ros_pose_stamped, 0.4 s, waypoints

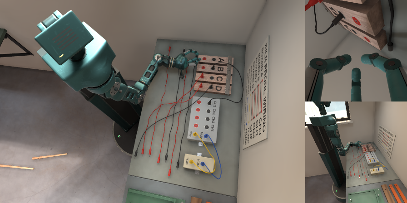R 141 529 94, 32 89 -33, -94 25 -24, 23, tips 0 -20 152, 17 10 152, -17 10 152. Base. Camera 550 -42 1247, -33 15 -93, 70 70 -14
pose: {position: {x: 0.1407, y: 0.5290, z: 0.0939}, orientation: {x: -0.548, y: 0.604, z: 0.269, w: 0.513}}
gripper: {position: 0.0229}
thumb: {thumb_x: 0.0000, thumb_y: -0.0196, thumb_z: 0.1521}
index: {index_x: 0.0173, index_y: 0.0100, index_z: 0.1521}
middle: {middle_x: -0.0171, middle_y: 0.0099, middle_z: 0.1521}
base: {forward: 0.0000, left: 0.0000, turn_left: 0.000}

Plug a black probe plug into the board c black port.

pose: {position: {x: 0.1204, y: 0.5258, z: 0.0784}, orientation: {x: -0.715, y: 0.454, z: 0.174, w: 0.503}}
thumb: {thumb_x: 0.0000, thumb_y: -0.0189, thumb_z: 0.1521}
index: {index_x: 0.0171, index_y: 0.0100, index_z: 0.1521}
middle: {middle_x: -0.0168, middle_y: 0.0099, middle_z: 0.1518}
